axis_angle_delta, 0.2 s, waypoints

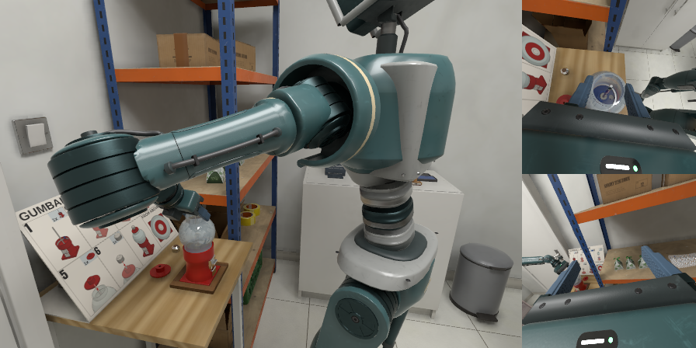R 345 -318 524, 75 66 -7, 66 -75 -1, 110. L 402 235 198, 25 -67 -70, -94 -34 -1, 55. Base. Camera -194 625 526, 64 -71 -30, -74 -67 0

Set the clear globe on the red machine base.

left position: 0.0 0.0 -0.7; gripper: 4.8
